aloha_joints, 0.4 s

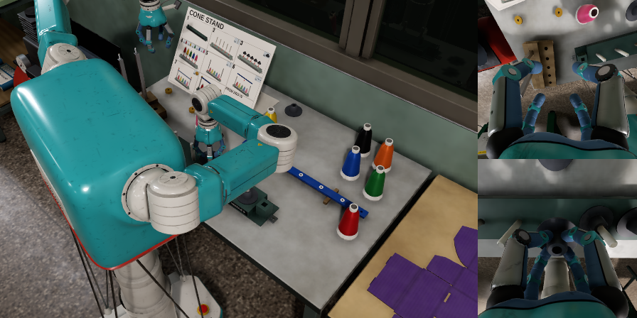R joints 79 8 -80 90 -103 84 39, 331 68 108, -2 0 -100, -54 -84 1, 22, tips 0 -17 122, 16 0 122, 0 18 122, -18 0 123. L joints 68 95 -51 120 -73 95 -5, 360 392 326, 1 0 -100, 66 -75 0, 58, tips 0 35 123, 35 0 123, 0 -36 123, -36 0 123. Torso joints 504. Base. Camera -171 -786 1116, 40 56 -72, 81 -59 -1
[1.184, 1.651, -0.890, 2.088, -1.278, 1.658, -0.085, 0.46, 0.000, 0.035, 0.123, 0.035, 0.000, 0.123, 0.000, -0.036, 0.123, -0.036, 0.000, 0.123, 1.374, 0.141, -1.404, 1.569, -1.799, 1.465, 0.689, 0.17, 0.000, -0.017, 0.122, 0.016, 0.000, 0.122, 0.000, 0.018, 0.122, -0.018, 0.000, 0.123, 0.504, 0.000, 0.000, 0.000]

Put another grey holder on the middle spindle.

[1.184, 1.651, -0.890, 2.088, -1.278, 1.658, -0.085, 0.46, 0.000, 0.036, 0.123, 0.036, 0.000, 0.123, 0.000, -0.036, 0.123, -0.036, 0.000, 0.123, 1.306, 0.106, -1.475, 1.496, -1.863, 1.393, 0.660, 0.06, -0.001, 0.010, 0.103, -0.021, 0.000, 0.091, -0.003, -0.020, 0.091, 0.023, 0.000, 0.086, 0.503, 0.000, 0.000, 0.000]
